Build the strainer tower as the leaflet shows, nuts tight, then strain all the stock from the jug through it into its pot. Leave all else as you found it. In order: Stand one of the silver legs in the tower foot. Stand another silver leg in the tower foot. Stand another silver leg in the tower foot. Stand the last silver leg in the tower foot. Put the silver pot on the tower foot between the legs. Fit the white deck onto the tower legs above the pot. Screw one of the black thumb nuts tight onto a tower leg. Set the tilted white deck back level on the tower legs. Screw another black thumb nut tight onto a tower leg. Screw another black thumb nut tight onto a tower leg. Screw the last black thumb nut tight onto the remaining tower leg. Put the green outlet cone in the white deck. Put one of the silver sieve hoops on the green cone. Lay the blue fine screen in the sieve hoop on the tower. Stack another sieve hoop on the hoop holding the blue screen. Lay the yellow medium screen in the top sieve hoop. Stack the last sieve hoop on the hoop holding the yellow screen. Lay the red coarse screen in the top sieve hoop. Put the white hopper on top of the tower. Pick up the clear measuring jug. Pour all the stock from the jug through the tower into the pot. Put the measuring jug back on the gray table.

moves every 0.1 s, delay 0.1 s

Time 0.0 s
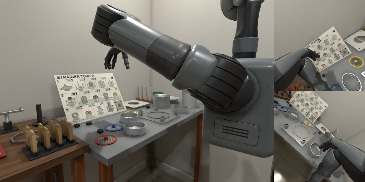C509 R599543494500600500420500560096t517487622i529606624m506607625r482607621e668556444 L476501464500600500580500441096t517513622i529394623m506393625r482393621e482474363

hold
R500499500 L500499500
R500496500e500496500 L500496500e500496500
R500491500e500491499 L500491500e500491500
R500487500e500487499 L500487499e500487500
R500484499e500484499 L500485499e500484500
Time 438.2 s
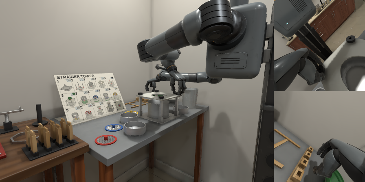C509 R526551590482597517431475568038t516520623i526574625m506574625r487540566e631516522 L562539491502600501443500582024t517474623i525434625m506434624r486457556e512482435

L500498500500499501500t500501500i500498500m500498500
L500498500500485501500t500502500i500498500m500498500e492496494
L500499499500470501500t500503500i500496500m500496500
L500500498500460501500i500496500m500496500r500501502e476510472
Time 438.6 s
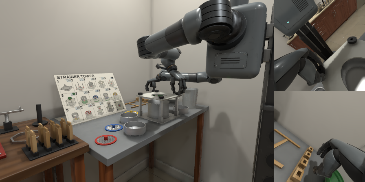C509 R526551590482597517431475568038t516520623i526574625m506574625r487540566e631516522 L562538491500600501437499577028t517476623i525431625m506432625r486457556e511479434

L500500498500454501500r500501505
L500500499501452500500m500498500r500501505
L500500500501452500500r500501505
L500500500501451501500t500501501r500501505
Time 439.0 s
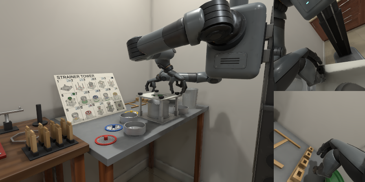C509 R526551590482597517431475568038t516520623i526574625m506574625r487540566e631516522 L562538491499600500402499522034t517478623i526428625m506428625r487458560e500483421

L500500499501450501500r500501504
L500500499501451501500r500501503
L500500499501453501500
L501500500501454501500
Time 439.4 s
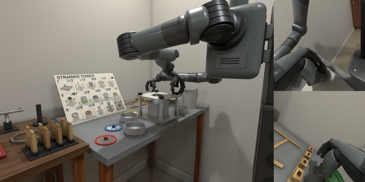C509 R526551590482597517431475568038t516520623i526574625m506574625r487540566e631516522 L562537491499600499413499450036t516479624i526428625m506427625r487459566e492481406

L502500500501454501500r500500501
L501500500501453502500e509534495
L501500500501452502500
L501499501502451502500
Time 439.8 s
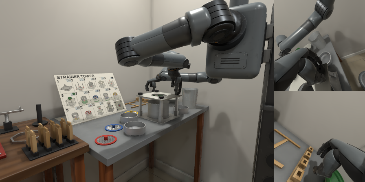C509 R526551590482597517431475568038t516520623i526574625m506574625r487540566e631516522 L562537491500600498465498406035t516479624i526428625m506427625r487460567e492490401

L501499501501451503500e521526524
L500498500501455503500e520514530
L500498500501461502500
L500499500500475502500
